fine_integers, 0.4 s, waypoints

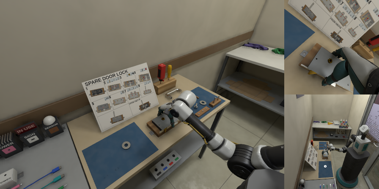R 539 -262 845, -5 2 -100, 96 -26 -6, 96, tips 15 -10 124, 21 103 125, 4 104 125, -12 105 121, -28 102 103. Base. Camera 288 238 1452, 51 -60 -61, -77 -63 -3
53876,-26218,84498,-24541,-18826,462,9600,1526,-1022,12352,2125,10300,12515,356,10382,12509,-1218,10496,12105,-2755,10216,10341,0,0,0

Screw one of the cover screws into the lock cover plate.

53818,-26166,89564,-24509,-18788,543,9600,1560,-1011,12357,2124,10449,12501,362,10403,12507,-1218,10483,12204,-2747,10235,10387,1,-22,-1
